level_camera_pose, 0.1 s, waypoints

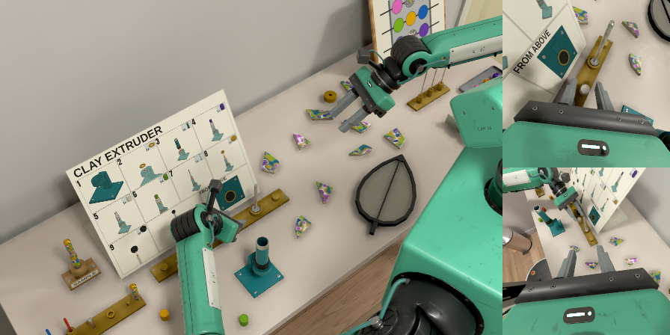R 203 990 948, -67 70 -23, -33 -1 94, 41. L -45 1215 825, 40 71 58, 83 -1 -56, 36. Base. Camera 2044, 0 78 63, 100 0 0
R551748487433570477467499594041 L489804456540571558583499444036 B500500500

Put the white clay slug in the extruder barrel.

R551748487434571478468499595041 L489807456540571558583499444036
